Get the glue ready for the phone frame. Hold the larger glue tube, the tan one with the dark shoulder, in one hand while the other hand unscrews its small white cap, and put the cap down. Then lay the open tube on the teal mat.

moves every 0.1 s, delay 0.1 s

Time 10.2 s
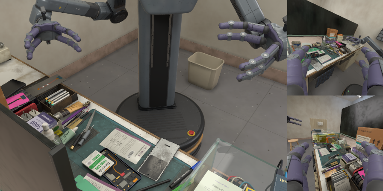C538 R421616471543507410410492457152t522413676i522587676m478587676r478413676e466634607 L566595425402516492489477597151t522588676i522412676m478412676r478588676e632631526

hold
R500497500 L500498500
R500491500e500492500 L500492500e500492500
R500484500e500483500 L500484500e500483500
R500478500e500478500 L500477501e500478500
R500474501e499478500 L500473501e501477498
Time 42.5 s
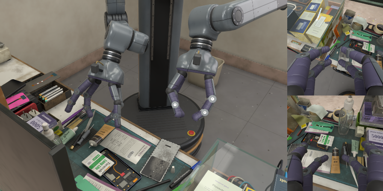C538 R465640415473575439409500541152t522410676i522588676m478531676r478469676e472628555 L532626390480576439405501531032t522525676i522475676m478481676r478520676e631568493

R508481518
R506487514
R503492508
hold
hold
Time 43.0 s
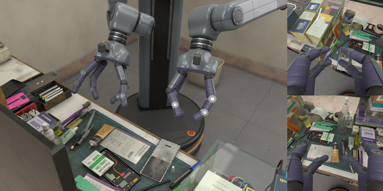C538 R468634421473575439409500541152t522410676i522588676m478531676r478469676e474628558 L532626390480576439405501531032t522525676i522475676m478481676r478520676e631568493

hold
hold
hold
hold
hold
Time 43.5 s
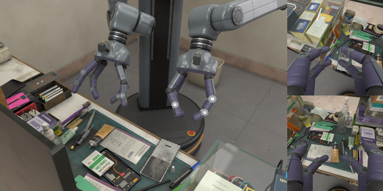C538 R467634421473575440409500541152t522410676i522588676m478531676r478469676e474628558 L532626390480576439405501531032t522525676i522475676m478481676r478520676e631568493

hold
hold
hold
R500500500
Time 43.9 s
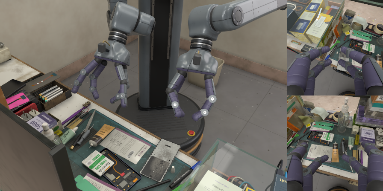C538 R467634421473575440409500541152t522410676i522588676m478531676r478469676e474628558 L532626390480576439405501531032t522525676i522475676m478481676r478520676e631568493

done
